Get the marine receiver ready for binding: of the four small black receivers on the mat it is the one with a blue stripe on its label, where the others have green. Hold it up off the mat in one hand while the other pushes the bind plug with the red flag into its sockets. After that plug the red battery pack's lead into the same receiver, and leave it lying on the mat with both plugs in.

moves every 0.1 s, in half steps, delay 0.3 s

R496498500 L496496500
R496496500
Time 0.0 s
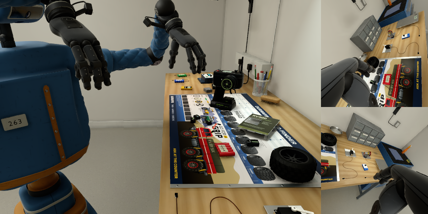C522 R457530377500600500569500427096t517487622i529606624m506607625r482607621e382490342 L519540444500600500431500572096t517513622i529394623m506393625r482393621e489540521

hold
Re501508503 Le499496504
Re503514503 L497496501e499492504
Re503518503 Le496492505
Re503518503 Le496490505
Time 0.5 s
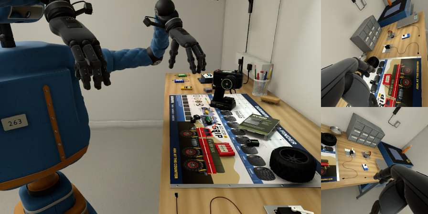C522 R457530377500600500569500427096t517487622i529606624m506607625r482607621e382490342 L518540444500600500431500572096t517513622i529394623m506393625r482393621e489539521

R496494500e505522504 Le494492504
Re505524504 L496494500e495494502
R496496500e504526506 Le494496500
Re504526506 L496496500e494498498
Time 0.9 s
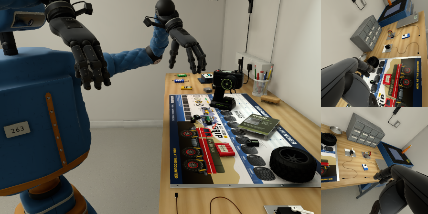C522 R457530377500600500569500427096t517487622i529606624m506607625r482607621e383493342 L519540444500600500431499572096t517513622i529394623m506393625r482393621e488538522

Re506526507 Le494502498
Re506526507 Le495502496
Re506526507 Le496504494
Re506526507 Le496506492
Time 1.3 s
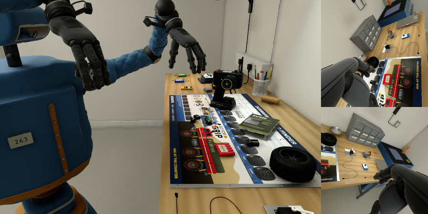C522 R457530377500600500569500427096t517487622i529606624m506607625r482607621e383498343 L518539444500600500431500572096t517513622i529394623m506393625r482393621e487538522

Re508528507 Le496508492
R496498500e508528507 Le495510490
Re508526507 Le498510489
R496498500e506522507 L496498500e497508490
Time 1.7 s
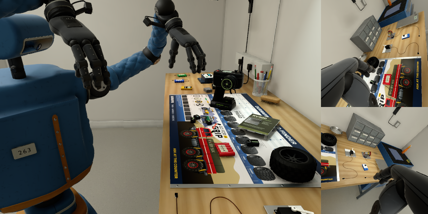C522 R457529377500600500569500427096t517487622i529606624m506607625r482607621e384504344 L518539444500600500431500572096t517513622i529394623m506393625r482393621e486539521

R497500501e506518507 L497498501e498506493
Re505516504 Le498506493
R496500499
L496500499
